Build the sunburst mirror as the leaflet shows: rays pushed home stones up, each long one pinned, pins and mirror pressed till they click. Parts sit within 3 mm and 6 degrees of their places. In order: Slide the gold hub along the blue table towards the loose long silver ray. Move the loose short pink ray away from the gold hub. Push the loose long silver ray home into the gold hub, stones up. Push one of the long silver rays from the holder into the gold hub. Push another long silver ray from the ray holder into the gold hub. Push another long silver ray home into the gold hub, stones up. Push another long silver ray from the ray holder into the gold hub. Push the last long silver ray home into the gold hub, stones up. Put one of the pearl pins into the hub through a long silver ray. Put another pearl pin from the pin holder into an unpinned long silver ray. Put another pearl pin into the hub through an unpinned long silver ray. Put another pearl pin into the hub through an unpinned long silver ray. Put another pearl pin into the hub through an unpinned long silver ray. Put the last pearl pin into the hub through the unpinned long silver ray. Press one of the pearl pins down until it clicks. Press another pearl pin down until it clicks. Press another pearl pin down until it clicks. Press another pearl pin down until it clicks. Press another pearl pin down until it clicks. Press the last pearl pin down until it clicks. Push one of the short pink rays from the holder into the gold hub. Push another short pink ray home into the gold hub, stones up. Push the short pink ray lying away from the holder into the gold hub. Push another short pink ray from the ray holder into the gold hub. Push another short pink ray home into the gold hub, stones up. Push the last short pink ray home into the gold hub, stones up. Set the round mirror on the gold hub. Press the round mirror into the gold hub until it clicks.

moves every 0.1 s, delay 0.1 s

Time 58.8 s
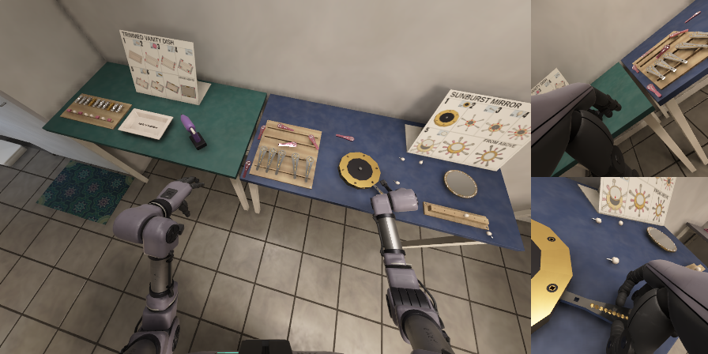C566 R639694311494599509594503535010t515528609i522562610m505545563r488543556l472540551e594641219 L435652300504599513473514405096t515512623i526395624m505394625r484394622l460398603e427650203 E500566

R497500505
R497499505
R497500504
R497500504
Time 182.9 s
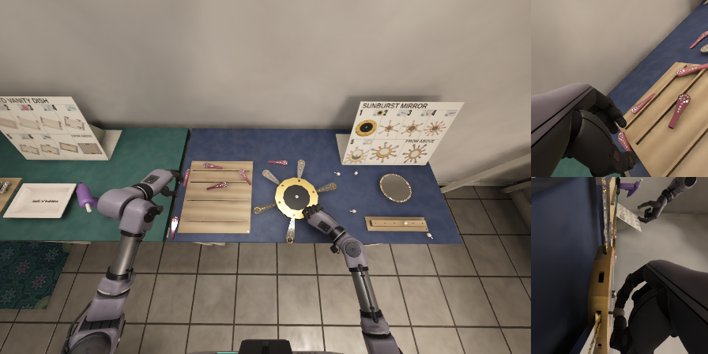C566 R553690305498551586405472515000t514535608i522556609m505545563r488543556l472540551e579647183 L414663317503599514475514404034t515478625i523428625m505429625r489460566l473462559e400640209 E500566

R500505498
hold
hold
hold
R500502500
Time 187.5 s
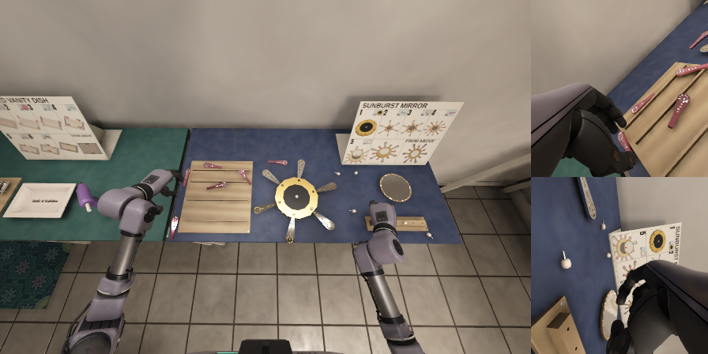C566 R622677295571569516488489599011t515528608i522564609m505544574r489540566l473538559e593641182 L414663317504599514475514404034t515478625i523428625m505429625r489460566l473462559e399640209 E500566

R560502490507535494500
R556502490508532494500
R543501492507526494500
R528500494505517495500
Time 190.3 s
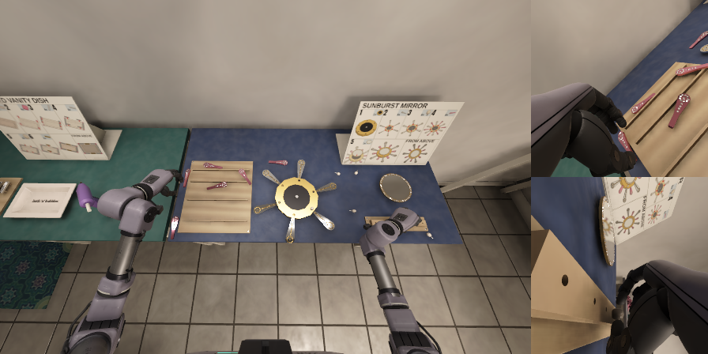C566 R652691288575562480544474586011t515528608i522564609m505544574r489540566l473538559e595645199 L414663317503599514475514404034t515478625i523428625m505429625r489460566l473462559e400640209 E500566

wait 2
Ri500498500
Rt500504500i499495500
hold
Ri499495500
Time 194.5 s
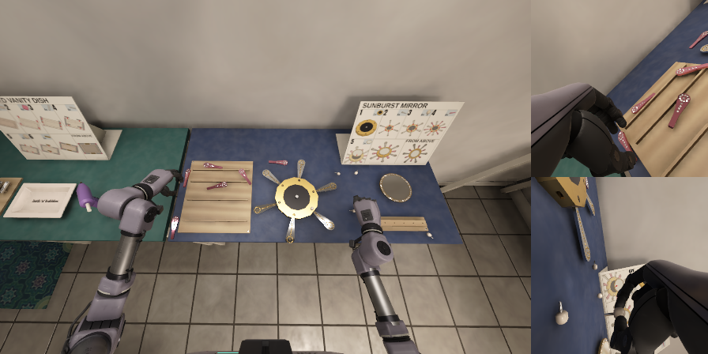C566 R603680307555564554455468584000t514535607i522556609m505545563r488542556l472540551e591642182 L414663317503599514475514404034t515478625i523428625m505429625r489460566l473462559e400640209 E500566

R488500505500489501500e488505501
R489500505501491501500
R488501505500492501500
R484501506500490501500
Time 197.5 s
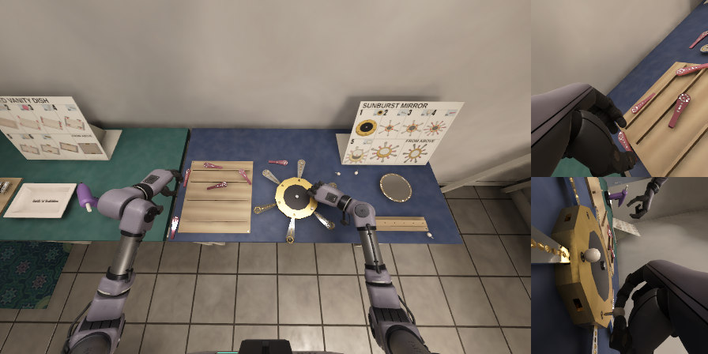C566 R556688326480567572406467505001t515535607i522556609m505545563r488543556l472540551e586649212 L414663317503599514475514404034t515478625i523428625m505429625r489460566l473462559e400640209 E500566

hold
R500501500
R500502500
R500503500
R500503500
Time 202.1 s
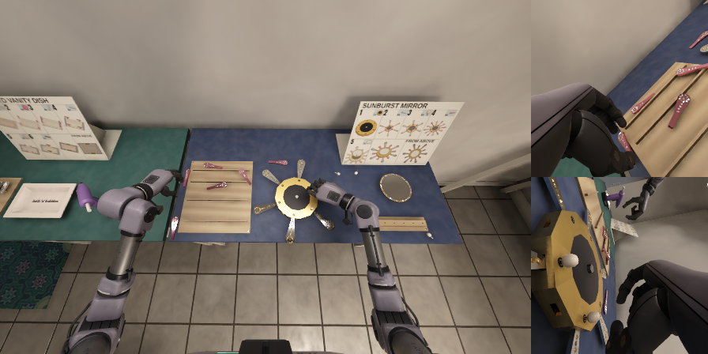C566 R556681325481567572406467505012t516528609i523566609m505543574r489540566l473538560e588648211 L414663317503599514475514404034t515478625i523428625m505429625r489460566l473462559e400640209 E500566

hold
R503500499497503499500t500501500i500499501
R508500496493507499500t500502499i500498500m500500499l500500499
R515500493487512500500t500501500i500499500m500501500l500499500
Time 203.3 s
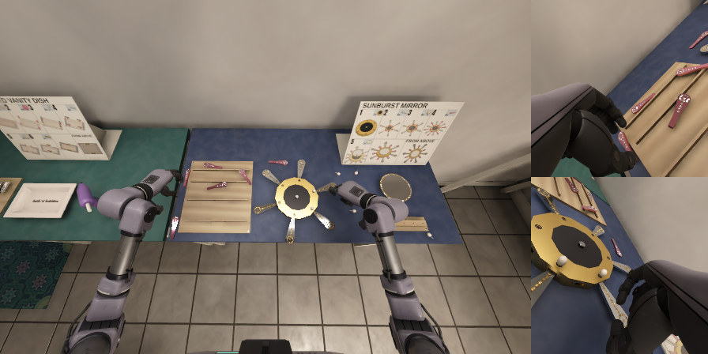C566 R582683314498599516436487575010t516529609i522565609m505544575r489540566l473538560e599643208 L414663317503599514475514404034t515478625i523428625m505429625r489460566l473462559e400640209 E500566

R539504485478526519500
R539504485481525520500
R537504485483524520500
R528503488488519517500
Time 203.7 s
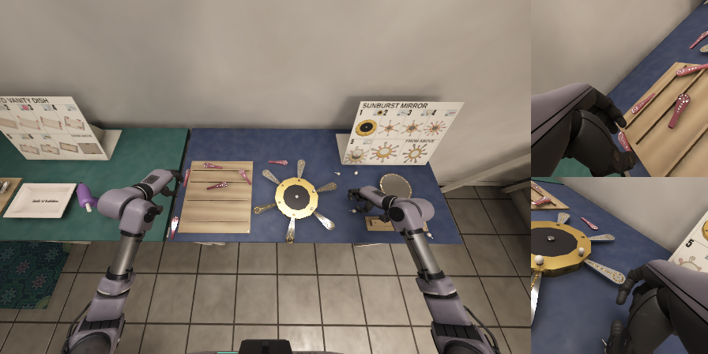C566 R598685306472595488470503595010t516529609i522565609m505544575r489540566l473538560e618630208 L414663317504599514475514404034t515478625i523428625m505429625r489460566l473462559e399640209 E500566

R518502493493512511500
R508502497497505505500
hold
hold
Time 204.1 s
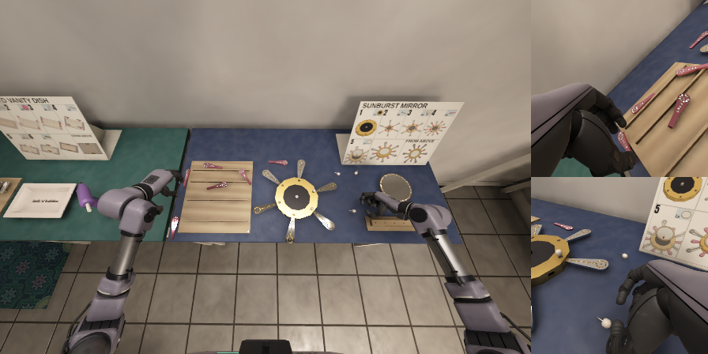C566 R606685303452586484489512599010t516529609i522565609m505544575r489540566l473538560e625622208 L414663317503599514475514404034t515478625i523428625m505429625r489460566l473462559e399640209 E500566

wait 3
R499500500
hold
R499500499
hold
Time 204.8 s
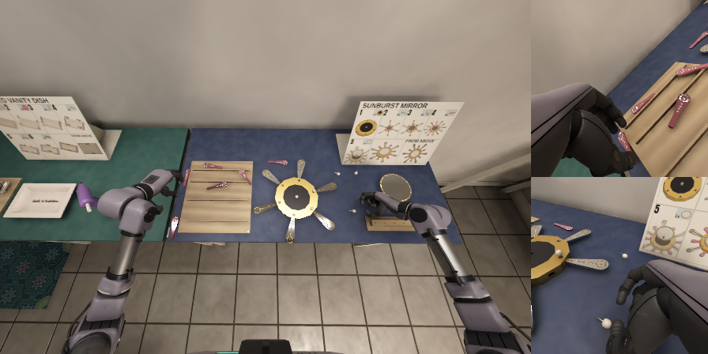C566 R606685303453587484488512599010t516529609i522565609m505544575r489540566l473538560e625622207 L414663317503599514475514404034t515478625i523428625m505429625r489460566l473462559e400640209 E500566

hold
R498504500500504500500
R496509500500508500500
R492515499500513501500
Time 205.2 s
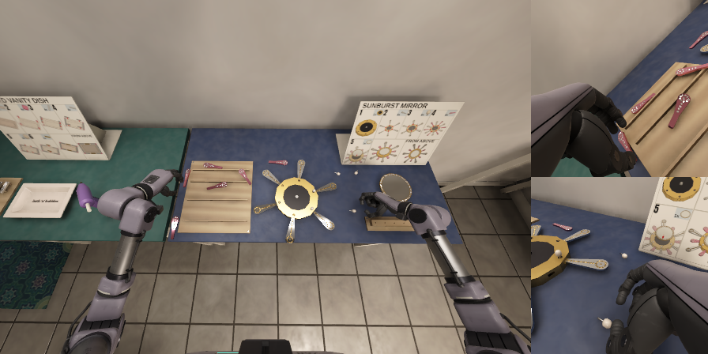C566 R605686303452587485491512599010t516529609i522565609m505544575r489540566l473538560e625622207 L414663317503599514475514404034t515478625i523428625m505429625r489460566l473462559e400640209 E500566

R491519499500516501500
R492519498500513500500
R495518499500508500500
R498514500501504500500
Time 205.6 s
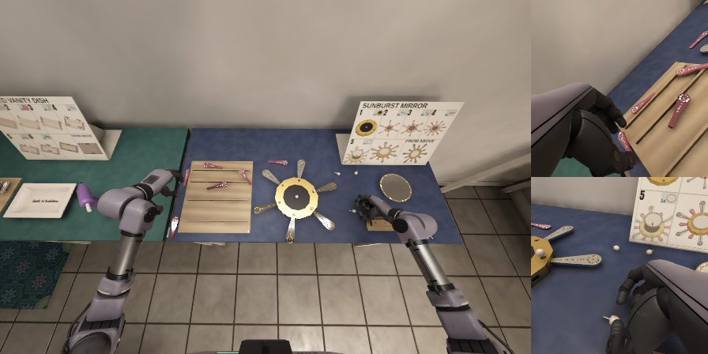C566 R602693302449586494510513599010t516529609i522565609m505544575r489540566l473538560e618629202 L414663317503599514475514404034t515478625i523428625m505429625r489460566l473462559e400640209 E500566

R500512500
R500507500
hold
R500500500
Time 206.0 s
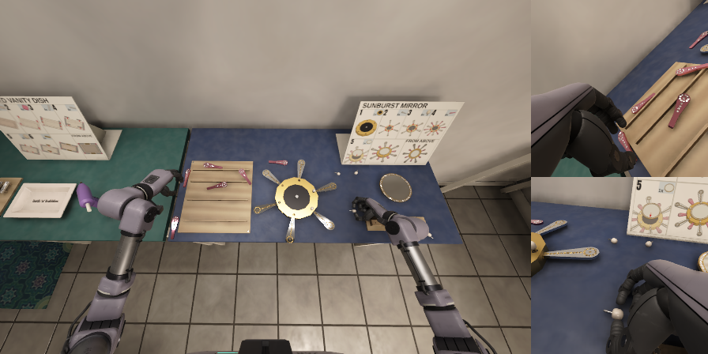C566 R601698302449586497514512598010t516529609i522565609m505544575r489540566l473538560e614633201 L414663317503599514475514404034t515478625i523428625m505429625r489460566l473462559e400640209 E500566

hold
hold
hold
R501499500
hold
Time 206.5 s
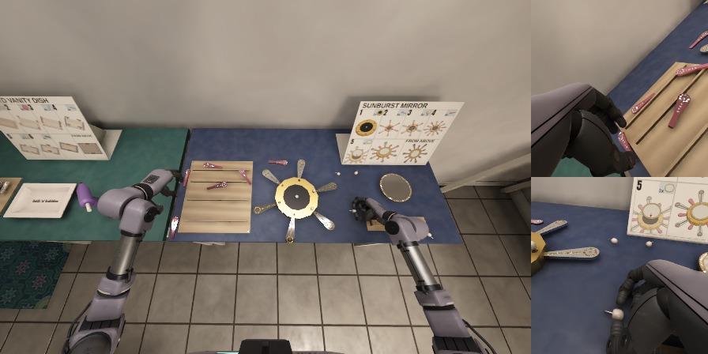C566 R601698302449586497514512598010t516529609i522565609m505544575r489540566l473538560e614633201 L414663317503599514475514404034t515478625i523428625m505429625r489460566l473462559e400640209 E500566

R501500500
hold
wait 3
R500502501
R500503501499500500500
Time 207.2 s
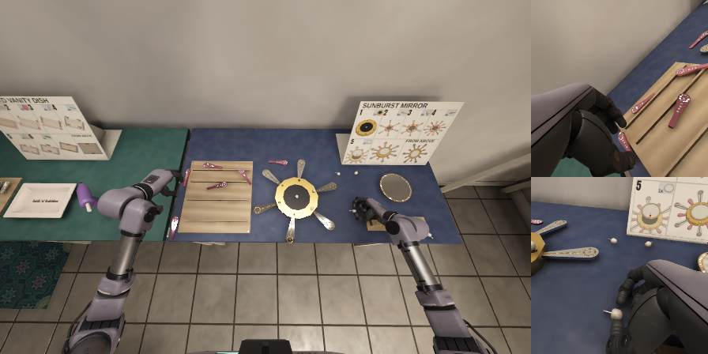C566 R602698302449586497514512598010t516529609i522565609m505544575r489540566l473538560e614632201 L414663317503599514475514404034t515478625i523428625m505429625r489460566l473462559e400640209 E500566

R499504500
R499503499
R500500500
R500500499t500499500
Ri500500501
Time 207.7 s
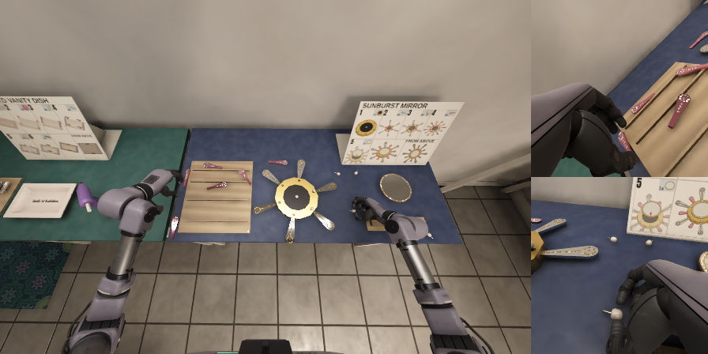C566 R602699303449586496514513598011t516528609i522565609m505544575r489540566l473538560e613633202 L414663317503599514475514404034t515478625i523428625m505429625r489460566l473462559e400640209 E500566

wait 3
Rt500502500i500498500
Rt500505500i500495500
Rt500505500
Ri500495500
Rt500502500i500495500
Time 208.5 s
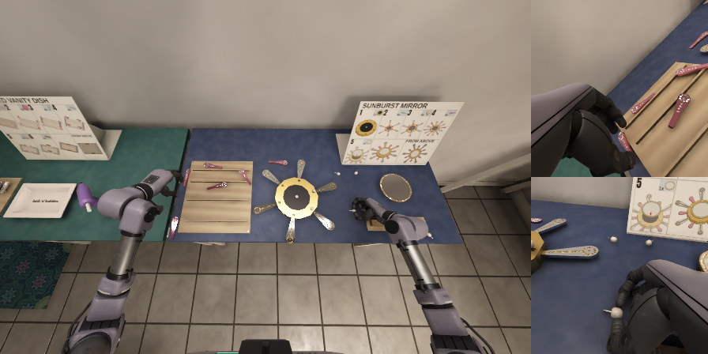C566 R602699303449586496514513598005t516532609i522561610m505544575r489540566l473538560e614633202 L414663317503599514475514404034t515478625i523428625m505429625r489460566l473462559e400640209 E500566

Rt500502500i500495500
R500500500t500500499i500498499m500500499
Rt501507496i500493495m500500497r500500498l500500498
Rt501512493i499489492r500500497
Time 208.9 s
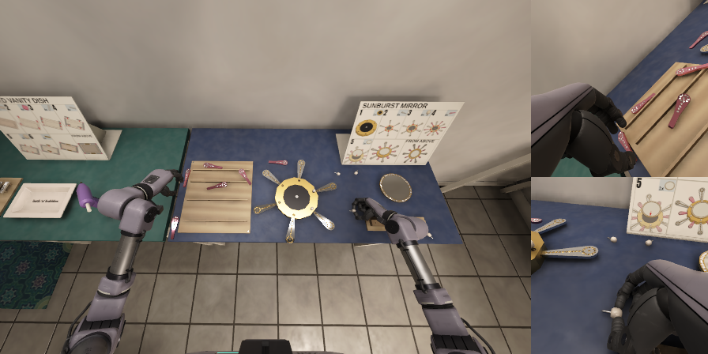C566 R602699303449586496514513598003t516532609i522557610m505544575r489540566l473538560e614633202 L414663317503599514475514404034t515478625i523428625m505429625r489460566l473462559e400640209 E500566

Rt501508496i500493496m500500497r500500497l500500497
Rt501504498i500496498m500500497r500500497
Rm500500497r500500497l500500498
Rm500500497r500500497l500500498
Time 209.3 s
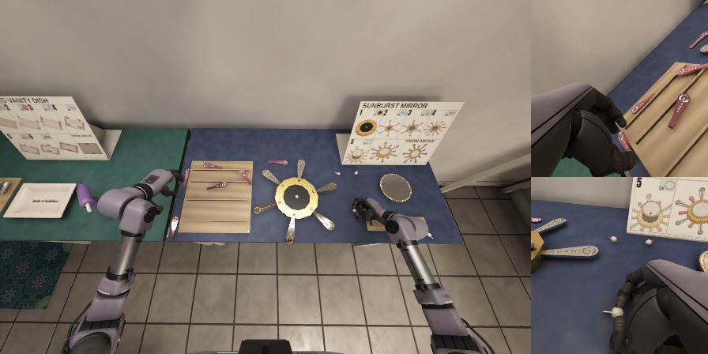C566 R602699302449586496514513598001t515534607i522556609m505544571r489540562l473538557e614633202 L414663317503599514475514404034t515478625i523428625m505429625r489460566l473462559e400640209 E500566

Rt502507498i500494497m500500497r500500497l500500498
R500501500
Rm500500497r500501497l500501498
hold
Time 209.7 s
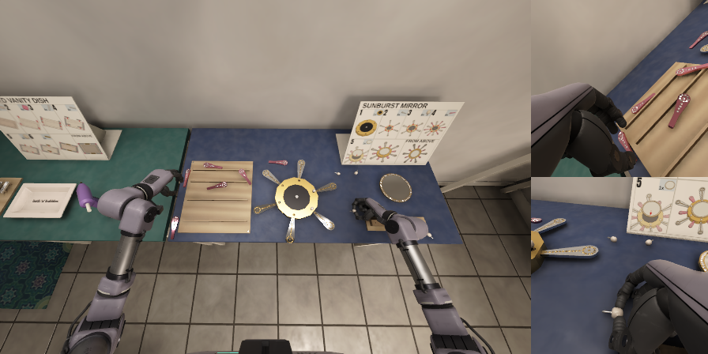C566 R602699303449586496514513598001t515534607i522556609m505544567r489540558l473538554e614633202 L414663317503599514475514404034t515478625i523428625m505429625r489460566l473462559e400640209 E500566

Rm500500497l500501498
Rm500501498r500502499l500501498
hold
Rm500501499l500501499
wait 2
R500493500
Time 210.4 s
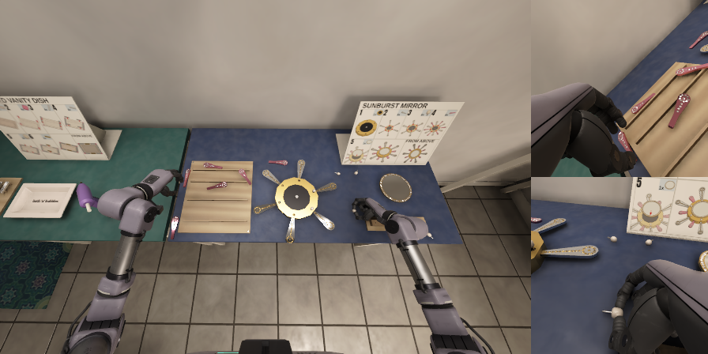C566 R602699303449586496514513598002t515534607i522556609m505545563r488543556l472540551e614633202 L414663317503599514475514404034t515478625i523428625m505429625r489460566l473462559e400640209 E500566

R499485500
R500477500
R500473500
R500472500
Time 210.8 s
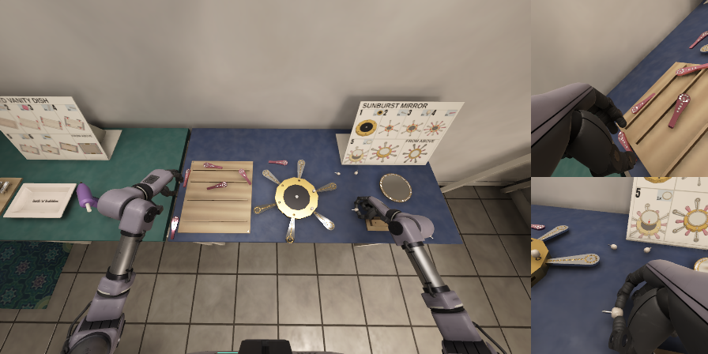C566 R601692302449586496514513598002t515534608i522556609m505545563r488543556l472540551e617630201 L414663317503599514475514404034t515478625i523428625m505429625r489460566l473462559e400640209 E500566

R498474500500498498500t502508497i499492496
R489482500501493494500t502510496i499491495
R479490500502486488500t502511495i499489494
R468496500504479482500t502510496i499490495
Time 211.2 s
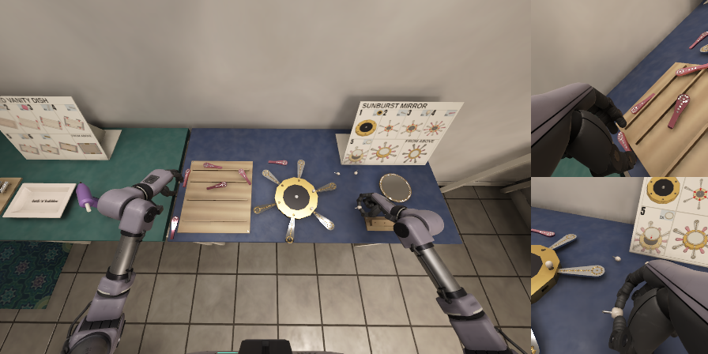C566 R599683302456589493507511599001t515534607i522556609m505545563r488543556l472540551e623623200 L414663317503599514475514404034t515478625i523428625m505429625r489460566l473462559e399640209 E500566

R460498499506474478500t503508497i500492496
R457498499508472477500t503509496i499491495
R458498498511471478500t503508497i499492496
R461499497513472481500t503507498i500493497
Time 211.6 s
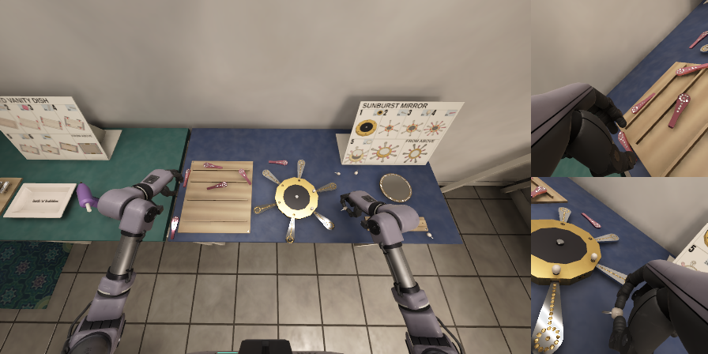C566 R583682302490599494471503596001t515534608i522556609m505545563r488543556l472540551e603640201 L414663317503599514475514404034t515478625i523428625m505429625r489460566l473462559e400640209 E500566

R462499496514473482500t503506498
R463500495515474484500
R464500495517475486500t502507497
R467500495518475488500t502508496i500493495
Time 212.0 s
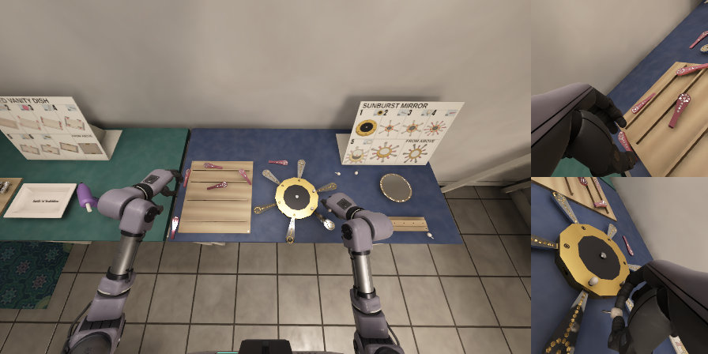C566 R567681301514597518436496576002t516533608i522556610m505545563r488543556l472540551e574651198 L414663317503599514475514404034t515478625i523428625m505429625r489460566l473462559e400640209 E500566

R467501495519474489500t502510496i499491495
R467501495521474491500t502511495i499490494
R467501495522474494500t502512494i499489493
R468501496522474496500t503514494i499487492
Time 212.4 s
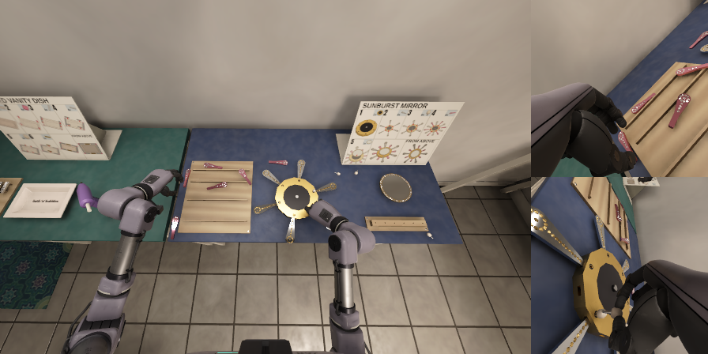C566 R553681300515584552411489544001t515534608i522556609m505545563r488543556l472540551e556651189 L414663317503599514475514404034t515478625i523428625m505429625r489460566l473462559e400640209 E500566

R468502496523473498500t504515493i499486491
R470502496522475501500
R473502496520476502500
R479502498516481503500
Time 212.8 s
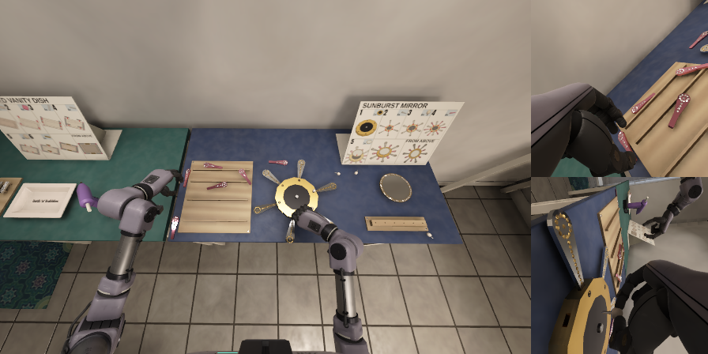C566 R538681299492562578401483503001t515534608i522556609m505545563r488543556l472540551e558649182 L414663317503599514475514404034t515478625i523428625m505429625r489460566l473462559e400640209 E500566

R487501500510488503500
R494500500505493502500
Rt504513494i499488492
Rt503508497i499492495
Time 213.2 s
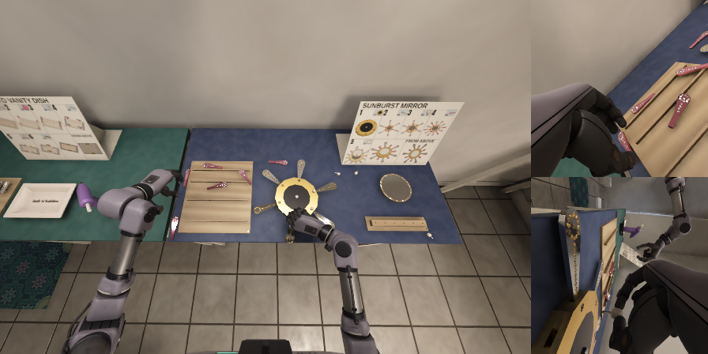C566 R532680299477550584403481485001t515534608i522556609m505545563r488543556l472540551e565649184 L414663317503599514475514404034t515478625i523428625m505429625r489460566l473462559e400640209 E500566

Rt503506497i500494496
hold
hold
R500506500499501500500
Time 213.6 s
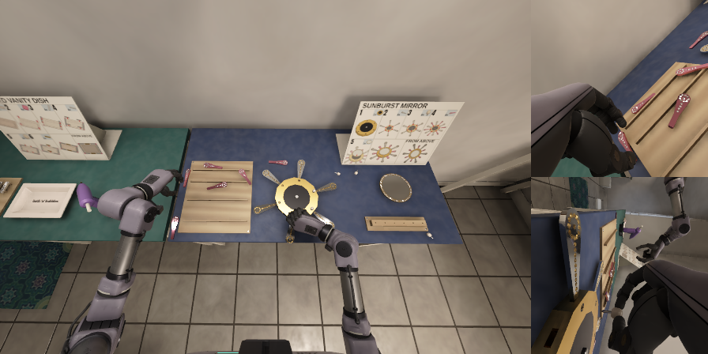C566 R532680299477550583403481485002t516534608i522556609m505545563r488543556l472540551e565649184 L414663317503599514475514404034t515478625i523428625m505429625r489460566l473462559e400640209 E500566

R499512499499501501500
R499514499500501501500
R500513499500501501500
R500508500499501501500
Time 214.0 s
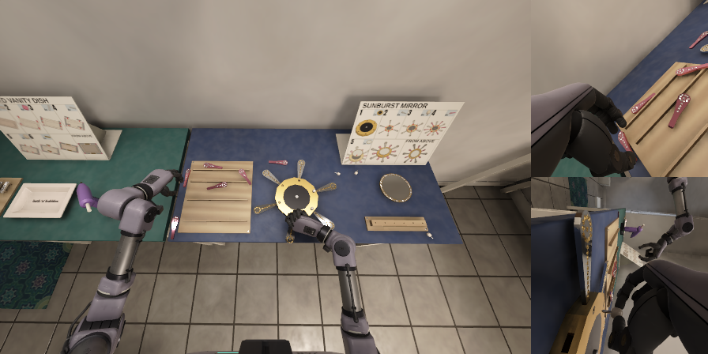C566 R532685298478551583403480486002t516534608i522556609m505545563r488543556l472540551e565649184 L414663317503599514475514404034t515478625i523428625m505429625r489460566l473462559e400640209 E500566

hold
hold
hold
R500501500
R499501501
